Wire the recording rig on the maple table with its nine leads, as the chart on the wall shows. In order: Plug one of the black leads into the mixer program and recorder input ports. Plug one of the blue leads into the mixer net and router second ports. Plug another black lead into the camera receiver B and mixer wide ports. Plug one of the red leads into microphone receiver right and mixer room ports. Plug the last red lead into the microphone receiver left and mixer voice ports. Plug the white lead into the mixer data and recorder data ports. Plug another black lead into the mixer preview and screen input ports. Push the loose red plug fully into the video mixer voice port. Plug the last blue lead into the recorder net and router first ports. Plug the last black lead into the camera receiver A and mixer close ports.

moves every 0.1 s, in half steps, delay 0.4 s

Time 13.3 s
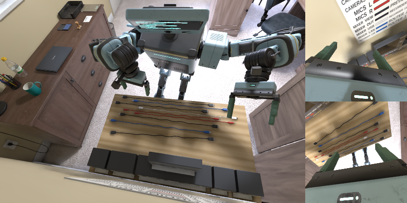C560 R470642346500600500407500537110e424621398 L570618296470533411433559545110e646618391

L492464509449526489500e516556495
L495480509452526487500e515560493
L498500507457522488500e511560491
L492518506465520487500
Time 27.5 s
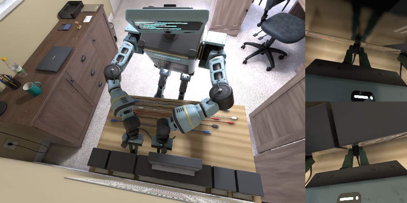C560 R455721291492587450401500515019e429657387 L494719285491586451402499518019e568647337

R501498502 L498496501
R501480512 L500480510
R501462524500502500500 L507464522500498500500
R491456537498512501500e467454516 L525458532500486500500
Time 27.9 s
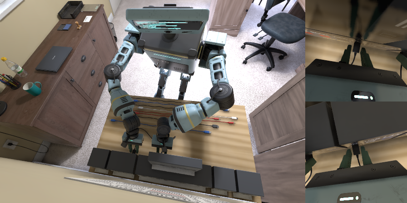C560 R455721292493587451401500515029e429657388 L494719287490586450402499518029e568647337

R480462546500524500497 L541462536500474500497
R470474546500532500500 L551476534500468500500e525468506
R468488543500536500500 L555490528502464499500
R468494540500536500500 L554496524502464499500
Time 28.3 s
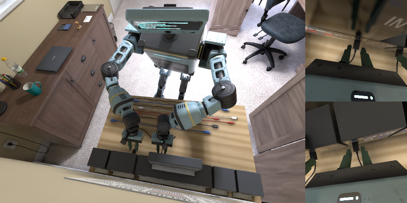C560 R455715296490587451402500519029e424650390 L497713291493586450401499513029e571642337

R467496539503536500500 L556500523502464499500
R467496539503536500500 L555500525500464500500
R467498539500536500500 L555500525500464500500
R467500539500536500500 L552500525502464499500
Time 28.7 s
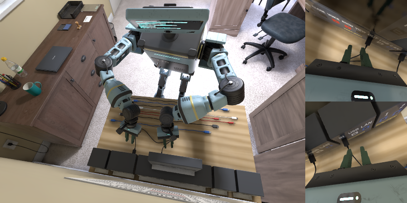C560 R449711305480586454409501541026e419645393 L507709297504587450400499491026e576637338

R468502540500536500500 L554502524502464499500
R469504539501536502500 L554506524500464500500
R469506539501536502500 L554508527500464500500
R468510540500536500500 L554510527500464497500
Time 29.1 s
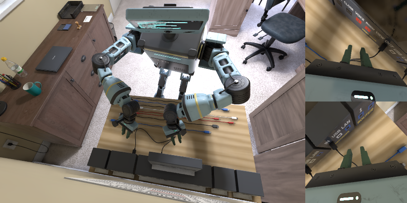C560 R442710314468586461423501564026e416643395 L519709302517587453407499464026e581636339

R468512540500536500500 L554512527500464497500e520502502
R468516540502536499500 L552514528500464500500e521498504
R471518541502534499500 L554516527500464500500e525504503
R471520541501534502500 L554516527500464500500
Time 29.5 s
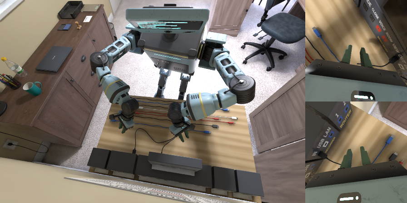C560 R435711323458586472444500583026e413642397 L531711308529587460420499440026e586636339

R471520541501536502500 L552520528502464499500
R471522541500536500500 L551520526502464499500
R469520539500536500500 L551518526500464500500
R471522541500536500500 L552520528500464500500
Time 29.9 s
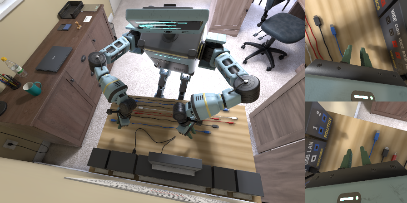C560 R428714332453587484468500595026e410643399 L543714314540587470440500420026e591637340

R472520539500534500500 L551518526500466500500
R477516533500528500500 L540514522500472500500
R484512522500520500500 L528510516502480499500
R491508512500510500500 L515506509502490499500
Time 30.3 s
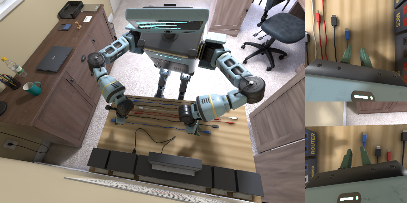C560 R421719341450587498496500600026e407646401 L555718319546587482464500407026e598640340

R498502504
hold
L500500500500500500500
R499502498500500500494 L502502499
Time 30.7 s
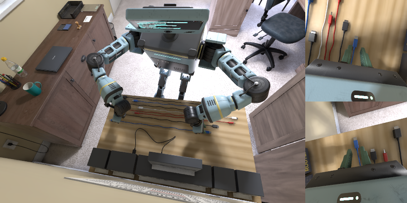C560 R417723347451587507515500599026e403648404 L563721324549587492483500401026e605643342

R492508499 L507510499
R483518501 L514518499
R476524501502500499500 L519526498
R476526501 L520530497
R483526501 L516528498e503506500
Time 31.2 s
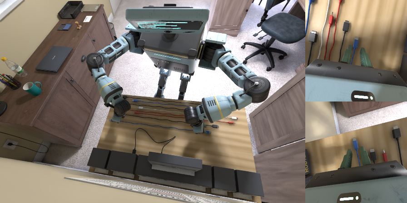C560 R417723347450587507515500599021e403648404 L563721324549587492483500401026e605643342

R491524502e500504500 L510522500
R496518501e502502499 L503516500
R497512500 L503514500
hold
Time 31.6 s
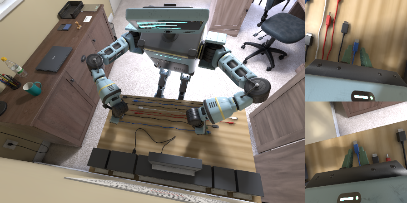C560 R411728348451587508516500599020e402652405 L567727323549587492483501401026e607646343

hold
R500500500500500500480 L499500498500500500474
R500500500
hold
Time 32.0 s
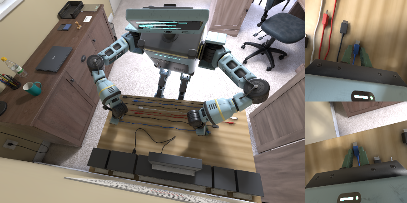C560 R411732348451587508515500599020e402653405 L568731323549587492483501401026e607647343

hold
hold
hold
R499482496500496500500 L493482498500504500500
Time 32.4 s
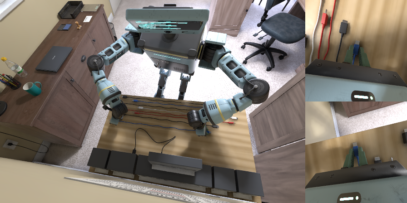C560 R410732348451587508515500599014e402653405 L568731323549587492483501401015e607647342

R498462491500492500500 L484462495500508500500
R499442488500488500500 L470442491498512501500
R498436484500482500500 L459434489500518500500
R496444475500474500500 L439444484500526500500
R494464469500466500500 L424464481500532500500
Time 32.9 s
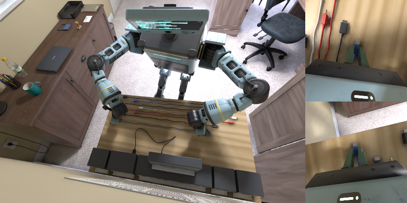C560 R410731347451587507514499599014e402652405 L568730323549587492482501402014e607646343

R494478466500462500500 L416478479502536499500
R494484466500462500500 L414484478500538500500e432486487
R496490465500464500500 L414490478498538501500e431488490
R497492467500464500500 L413492479500536500500
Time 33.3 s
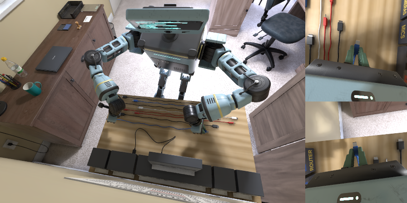C560 R410718344450587500500500600014e401645407 L558717320547587484468500405014e602640342

R497494467500462500500 L413494479500536500500
R495496468499462498500 L413496479498538501500
R495496468497462500500 L412498482498538501500
R497496467498462501500 L412496482500538500500
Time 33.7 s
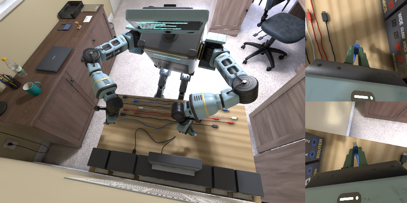C560 R409714336452587487472499596014e400643408 L539713316541587472443500418014e588637339

R497498467500464500500 L413496479500536500500
R497498467500464500500 L413498479501536502500
R498500468500462500500e495500506 L412500482501538502500
R498500468500462500500e498500501 L414498481498538501500
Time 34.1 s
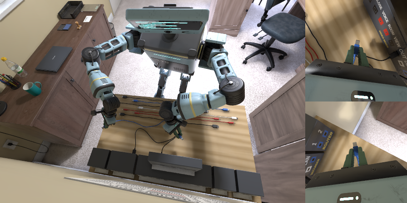C560 R408713328459587471442500581014e398643411 L517712311530586460420500440014e571638338

R498500468500464500500 L417500481498536501500
R498502468500464500500 L420504481500536500500
R498506468499464498500 L424508481500536500500
R499512470499466498500 L433512479498534501500
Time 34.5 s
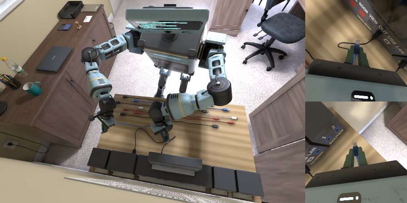C560 R407712321469587461421499562014e397644411 L498711307518587453406501465014e559640339

R500524467500468500500 L445524475498532501500
R499536466500470500500 L457536470500530500500
R498534468500476500500 L470536475500524500500
R498524478500482500500 L481526482501518502500
